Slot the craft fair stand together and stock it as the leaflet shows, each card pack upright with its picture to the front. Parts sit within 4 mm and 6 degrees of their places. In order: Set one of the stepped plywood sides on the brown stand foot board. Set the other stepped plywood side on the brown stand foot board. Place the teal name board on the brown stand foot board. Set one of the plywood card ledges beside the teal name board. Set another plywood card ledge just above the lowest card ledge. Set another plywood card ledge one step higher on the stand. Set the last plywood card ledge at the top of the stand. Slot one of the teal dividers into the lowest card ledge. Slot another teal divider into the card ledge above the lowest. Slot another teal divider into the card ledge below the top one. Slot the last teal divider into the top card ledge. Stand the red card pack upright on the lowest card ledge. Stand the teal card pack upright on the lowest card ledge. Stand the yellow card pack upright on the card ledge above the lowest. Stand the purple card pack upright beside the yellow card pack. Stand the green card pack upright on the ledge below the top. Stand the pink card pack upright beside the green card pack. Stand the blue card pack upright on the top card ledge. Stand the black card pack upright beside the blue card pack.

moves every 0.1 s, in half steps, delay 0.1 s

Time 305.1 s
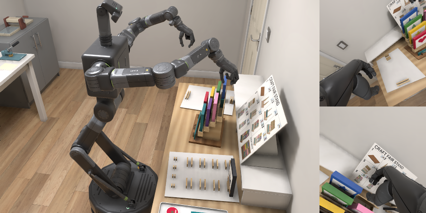C535 R583694582501600499597499475028t515525625i523568625m506568626r490540566l479539559e498660538 L539691700500600500402500520028t515475624i523432625m506432625r490460566l479461559e458674747

R488540379500494500500e464524411
R486540378e460522416
R485544376502496501500
R487534376501496498500
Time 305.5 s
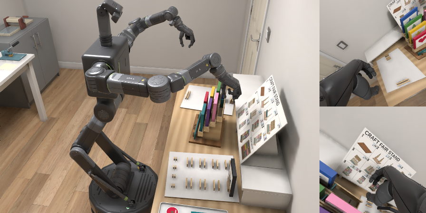C535 R581703558500600499598499478028t515525625i523568625m506568626r490540566l479539559e491666519 L539692700500600500402500520028t515475624i523432625m506432625r490460566l479461559e458675747

R487544376500496500500
R487542376500496500500
R487540376500496500500e457522451
R487540376500496500500e459520457
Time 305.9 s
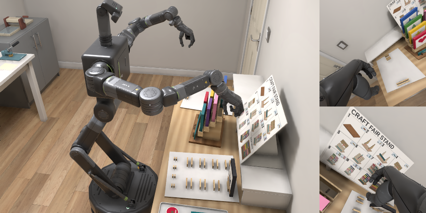C535 R579711534501600499598499481028t515525625i523568625m506568626r490540566l479539559e483672506 L540691700500600500402500520028t515475624i523432625m506432625r490460566l479461559e458675748

R487540376500496500500e468520466
R486542378502496501500e469520472
R488538379500496500500
R487538386500496500500
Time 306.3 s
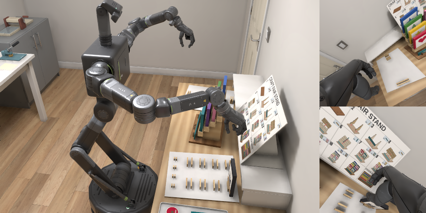C535 R578719510500600500599500484028t515525625i523568625m506568626r490540566l479539559e476676499 L539691700500600500402500520028t515475624i523432625m506432625r490460566l479461559e458675748

R487538393500496500500
R489542404500496500500
R492550414
R495556444
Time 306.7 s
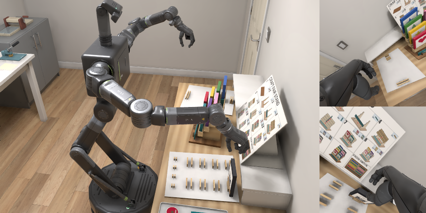C535 R576728488500600500599500486028t515525625i523568625m506568626r490540566l479539559e474680498 L539691700500600500402500520028t515475624i523432625m506432625r490460566l479461559e458675747

R496554475
R498532496
R497512500
hold
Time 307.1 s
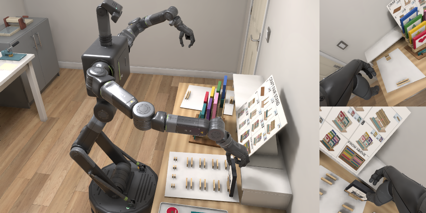C535 R575738481500600500599500487028t515525625i523568625m506568626r490540566l479539559e476684500 L540691700500600500402500520028t515475624i523432625m506432625r490460566l479461559e458675747

hold
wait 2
R500498500
hold
R499498502
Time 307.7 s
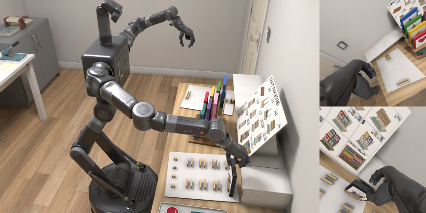C535 R575738481500600500599500487028t515525625i523568625m506568626r490540566l479539559e476685500 L540691700500600500402500520028t515475624i523432625m506432625r490460566l479461559e458675747

R497498500
hold
hold
R496510499500498500500
R496522499
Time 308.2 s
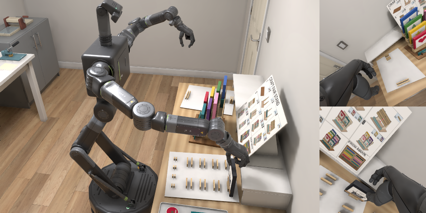C535 R576738481500600500599500487028t515525625i523568625m506568626r490540566l479539559e476685500 L540691700500600500402500520028t515475624i523432625m506432625r490460566l479461559e458675747

R496530499
R498528499
R498526499
R497524500
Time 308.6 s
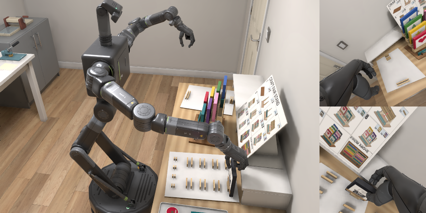C535 R575743481500600500599500488028t515525625i523568625m506568626r490540566l479539559e476687501 L540691700500600500402500520028t515475624i523432625m506432625r490460566l479461559e458675747

R497514500
R498504499
hold
Rt500504500i500498500m500496500
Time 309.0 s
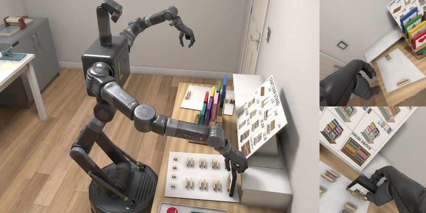C535 R575747481500600500599500488028t515525625i523568625m506568626r490540566l479539559e477689502 L540691700500600500402500520028t515475624i523432625m506432625r490460566l479461559e458675747

R497498500t500506500i500495500m500494500
Rt500506500
Rt500506500i500495500m500494500
Rt500506500i500495500m500494500
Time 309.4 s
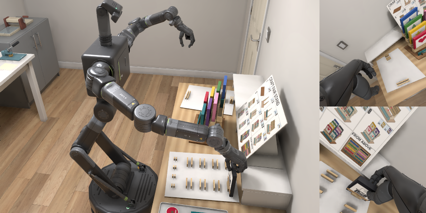C535 R575747481500600500599500488018t515530625i523564625m506563626r490540566l479539559e477689502 L540691700500600500402500520028t515475624i523432625m506432625r490460566l479461559e458675747

Rt500505500i500495500m500494500
Rt500500499i500495500m500499499
Rt501506498i500499499m500496498
Rt501514496i499496499m500494497r500500498l500500499
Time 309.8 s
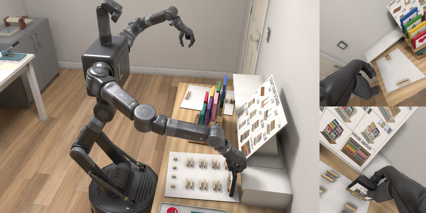C535 R575747481500600500599500488013t515531625i524560626m506559627r490540566l479539559e476689502 L539691700500600500402500520028t515475624i523432625m506432625r490460566l479461559e458675747

Rt502522493i499494497m500491496r500500497l500500497
Rt502522493i499492497m499490496l501500497
Ri499491497m499489495r500500497
Rt502520493r500500497l501501498
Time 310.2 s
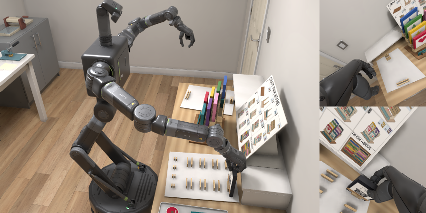C535 R575747481500600500599500488010t515534625i524560625m507559626r490540564l479539557e476689502 L540691700500600500402500520028t515475624i523432625m506432625r490460566l479461559e458675747

Ri498491497l500500498
Rr500500497l500500498
Rl500500498
R498488499r500501497l500501498
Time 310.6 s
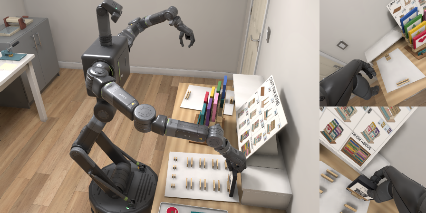C535 R575747481500600500599500488010t515534625i524560625m506559626r490540560l479539554e476689502 L540691700500600500402500520028t515475624i523432625m506432625r490460566l479461559e458675747

R498470499
R499446502e491470486
R498426506r500501498l500501498
R497412520501502498500
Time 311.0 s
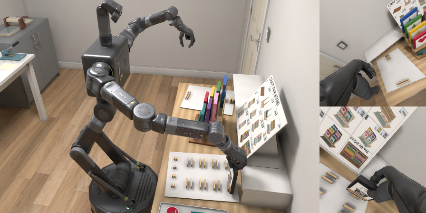C535 R575740481500600500599500488010t515534625i524560625m506559626r490541558l479540553e476686501 L540691700500600500402500520028t515475624i523432625m506432625r490460566l479461559e458675747

R497406538
R498406556500502500500r499501499l500501500
R499408572500504500500
R500408584
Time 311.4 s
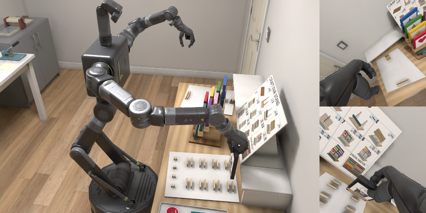C535 R575723489501600500599499486010t515534625i524560625m506559626r490542556l478542551e473679497 L539691700500600500402500520028t515475624i523432625m506432625r490460566l479461559e458675747

R499406592500504500500e505454504
R500404597502504501500e513450512
R499404599503506500500
R500406597501506498500
